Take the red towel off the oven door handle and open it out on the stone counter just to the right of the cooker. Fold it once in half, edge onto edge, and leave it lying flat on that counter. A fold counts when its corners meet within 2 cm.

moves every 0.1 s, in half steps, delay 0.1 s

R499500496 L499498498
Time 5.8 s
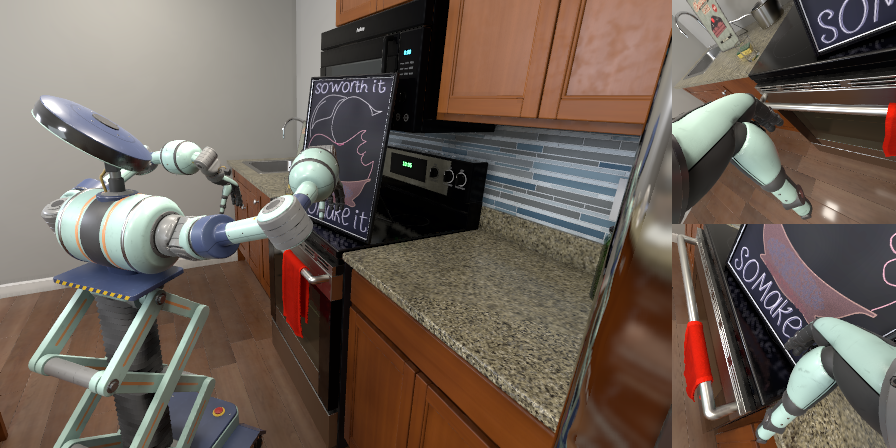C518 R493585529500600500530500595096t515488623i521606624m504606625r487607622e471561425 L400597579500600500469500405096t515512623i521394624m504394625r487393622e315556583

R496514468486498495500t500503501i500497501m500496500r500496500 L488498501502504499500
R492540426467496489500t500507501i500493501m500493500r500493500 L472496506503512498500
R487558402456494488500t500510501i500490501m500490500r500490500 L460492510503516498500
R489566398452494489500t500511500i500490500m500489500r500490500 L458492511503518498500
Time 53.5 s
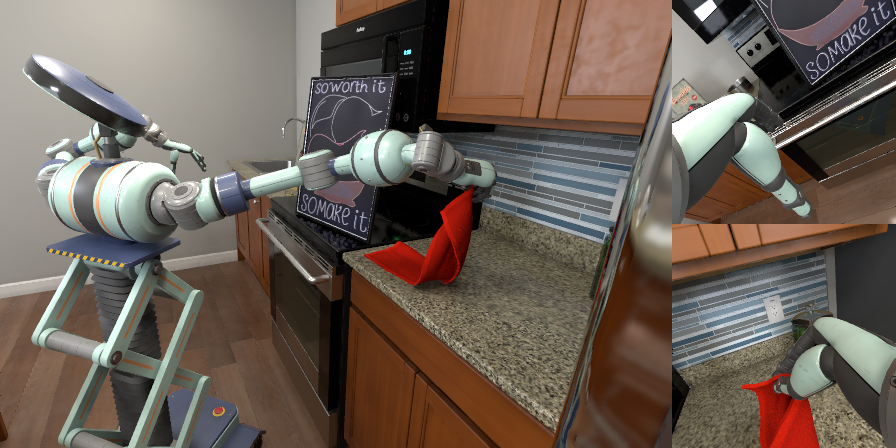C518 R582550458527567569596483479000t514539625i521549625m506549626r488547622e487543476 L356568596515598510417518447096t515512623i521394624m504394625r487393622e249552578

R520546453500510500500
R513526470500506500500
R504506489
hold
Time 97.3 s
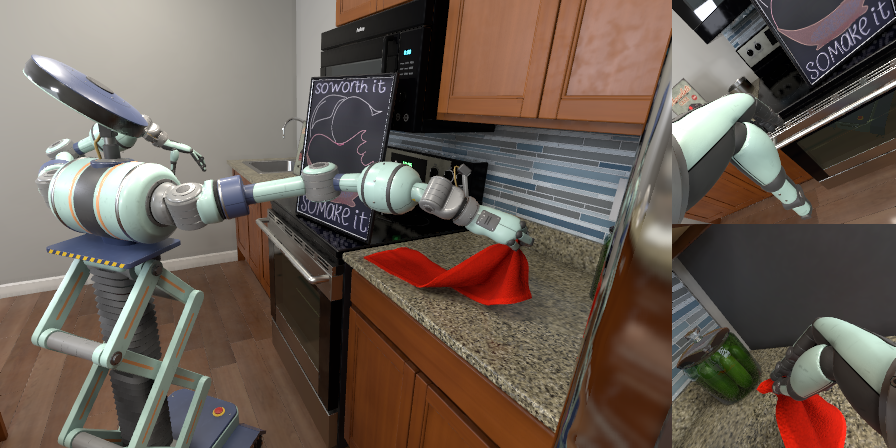C518 R603569438573553542550500413000t515538625i523549625m507553626r490543555e488550482 L356568596515598509417518447096t515512623i521394624m504394625r487393622e250552579

hold
hold
hold
hold
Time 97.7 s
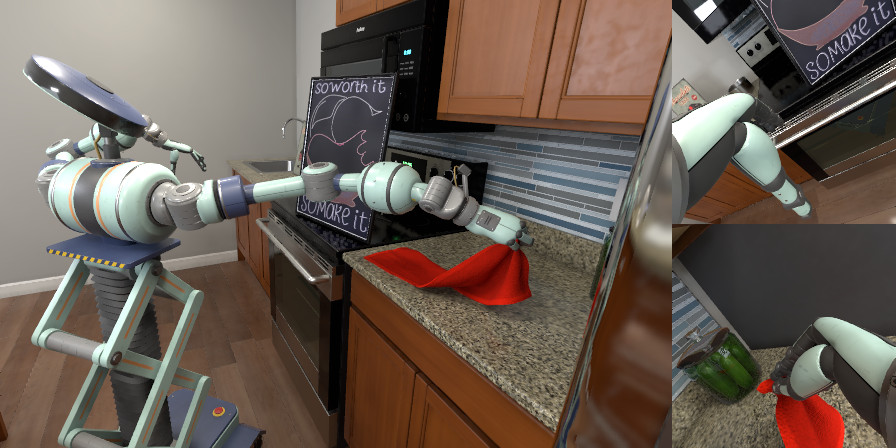C518 R603569438573553542550500413000t515538625i523549625m507553626r490543555e488550482 L356568596515598509417518447096t515512623i521394624m504394625r487393622e250552579

hold
hold
hold
hold
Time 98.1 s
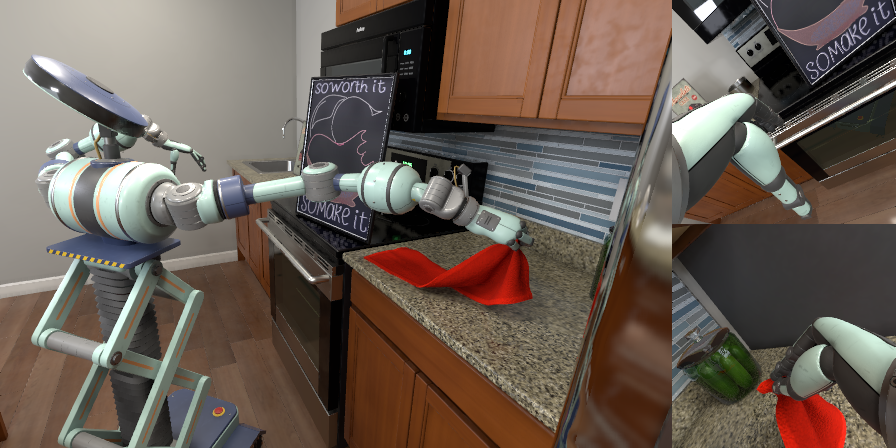C518 R603569438573553542550500413000t515538625i523549625m507553626r490543555e488550482 L356568596515598509417518447096t515512623i521394624m504394625r487393622e250552579

hold
hold
hold
hold
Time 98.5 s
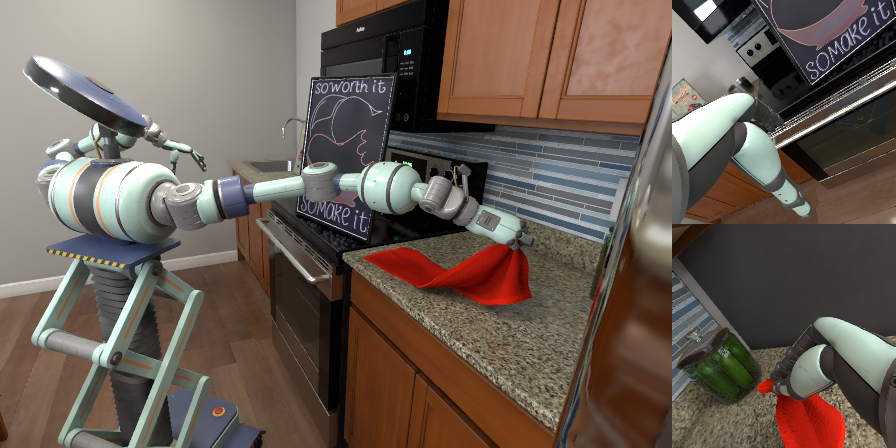C518 R603569438573553542550500413000t515538625i523549625m507553626r490543555e488550482 L356568596515598509417518447096t515512623i521394624m504394625r487393622e250552579

hold
hold
hold
hold
hold
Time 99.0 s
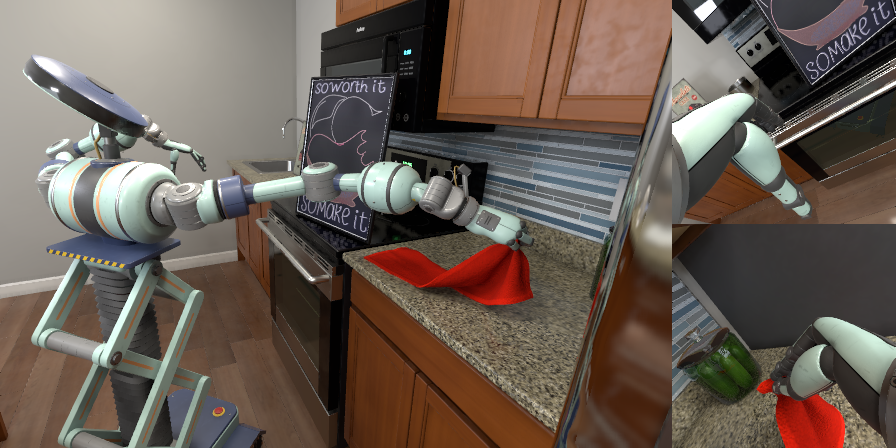C518 R603569438573553542550500413000t515538625i523549625m507553626r490543555e488550482 L356568596515598509417517447096t515512623i521394624m504394625r487393622e250552579

hold
hold
hold
hold
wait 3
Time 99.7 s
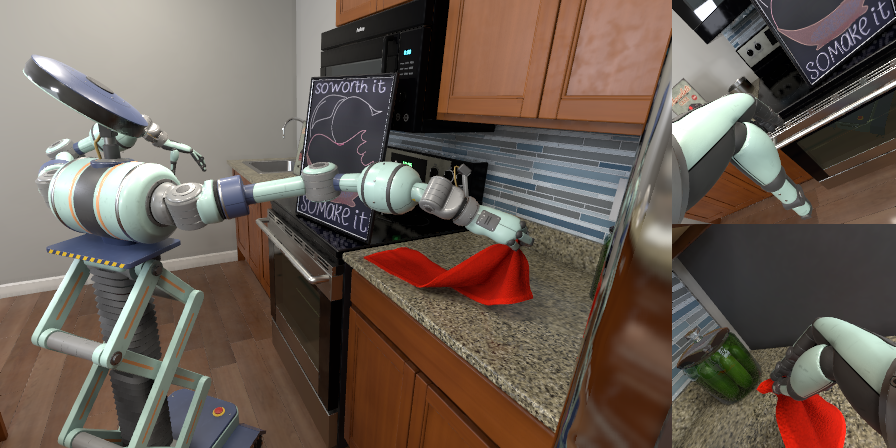C518 R603569438573553542550500413000t515538625i523549625m507553626r490543555e488550482 L356568596515598509417518447096t515512623i521394624m504394625r487393622e250552579

hold
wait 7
R497480512502500499500
R499462528
R498454534500500497500
